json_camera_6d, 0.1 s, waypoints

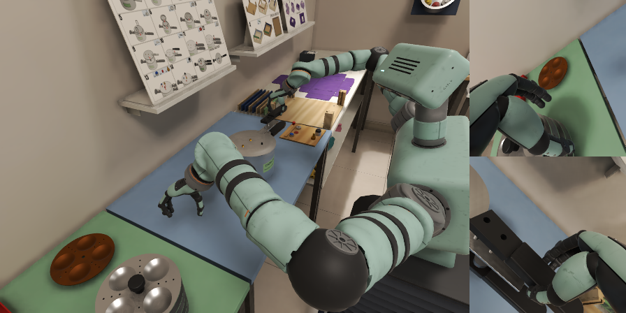R 177 -193 1170, 6 83 55, -81 -29 51, 30, tips 13 16 105, 17 59 105, 3 60 105. L -120 133 651, 5 83 56, 99 2 -12, 59, tips 12 -4 104, 18 -75 105, 3 -76 105. Base. Camera 685, -5 -83 -56
{"right": {"position": [0.177, -0.193, 1.170], "rotation": [-0.586, 0.474, -0.657, -0.808, -0.287, 0.514], "gripper": 0.030, "thumb": [0.013, 0.016, 0.105], "index": [0.017, 0.059, 0.105], "middle": [0.003, 0.060, 0.105]}, "left": {"position": [-0.120, 0.133, 0.651], "rotation": [0.108, -0.559, 0.822, 0.993, 0.019, -0.118], "gripper": 0.059, "thumb": [0.012, -0.004, 0.104], "index": [0.018, -0.075, 0.105], "middle": [0.003, -0.076, 0.105]}, "base": [0.000, 0.000, 0.000]}

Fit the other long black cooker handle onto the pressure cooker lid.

{"right": {"position": [0.179, -0.192, 1.169], "rotation": [-0.581, 0.475, -0.662, -0.812, -0.286, 0.508], "gripper": 0.016, "thumb": [0.014, 0.028, 0.103], "index": [0.017, 0.053, 0.104], "middle": [0.003, 0.056, 0.104]}, "left": {"position": [-0.120, 0.132, 0.651], "rotation": [0.108, -0.560, 0.821, 0.993, 0.019, -0.118], "gripper": 0.059, "thumb": [0.013, -0.004, 0.104], "index": [0.018, -0.076, 0.105], "middle": [0.003, -0.076, 0.105]}, "base": [-0.001, -0.001, 0.000]}
